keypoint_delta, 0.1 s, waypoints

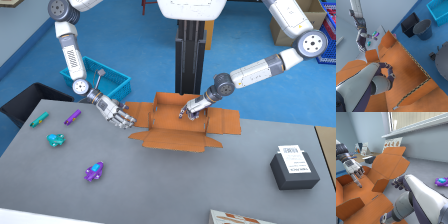R -177 778 706, 70 69 19, 39 -15 -91, 89, tips 15 -5 124, 21 99 126, 4 97 125, -13 98 122, -28 99 105. L 106 830 717, -1 98 -18, 100 0 -8, 0, tips 33 -78 95, 28 -110 121, 5 -40 64, -10 -38 58, -22 -38 55. Base. Camera 1608, -1 74 68, 100 1 0

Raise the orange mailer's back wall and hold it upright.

R489521491501499506503497490t501495500i500505499m500506500r500504500l500503499 L500512500500500500500500500i500500500m500500501r500500500l500500500 B500500500
